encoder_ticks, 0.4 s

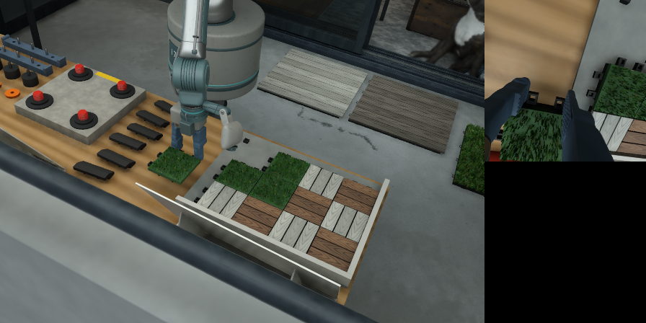R joints -43 49 95 8 35 21, 453 425 69, -3 8 -100, -28 96 8, 55. Torso joints 282. Base. Camera 1064 1111 919, -55 -48 -68, -71 70 8
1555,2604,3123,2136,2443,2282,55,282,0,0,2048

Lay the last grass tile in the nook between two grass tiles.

1453,2555,3225,2147,2385,2369,46,282,0,0,2048
